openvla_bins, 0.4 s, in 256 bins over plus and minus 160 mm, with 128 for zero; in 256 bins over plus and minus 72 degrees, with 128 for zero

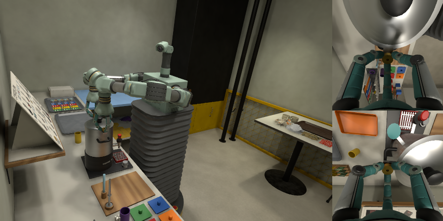R -434 24 1242, -11 93 36, 11 37 -92, 20, tips 0 -17 146, 16 9 146, -16 9 146. L -329 96 1088, -11 93 35, 38 -29 88, 20, tips 0 18 146, 16 -8 146, -15 -10 146. Base. Camera 1573, 12 -93 -35

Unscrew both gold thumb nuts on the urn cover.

128 128 127 138 48 97 9 128 128 128 128 128 128 128 128 128 128 128 128 138 48 97 10 128 127 127 126 129 127 130 129 127 128 128 128
